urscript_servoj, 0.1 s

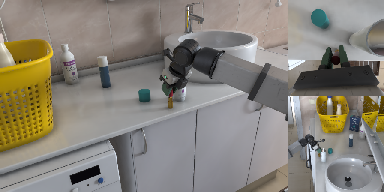R joints -30 105 84 98 -11 -77 22, 633 363 78, 49 7 -87, 14 -99 0, 20. Camera -31 768 441, 82 -37 -45, -44 -90 -6
servoj([-0.5254, 1.8338, 0.084, 0.098, -0.1928, -1.3489, 0.3851])
rq_move(199)

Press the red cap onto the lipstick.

servoj([-0.5259, 1.8164, 0.082, 0.097, -0.1931, -1.3319, 0.3887])
rq_move(227)
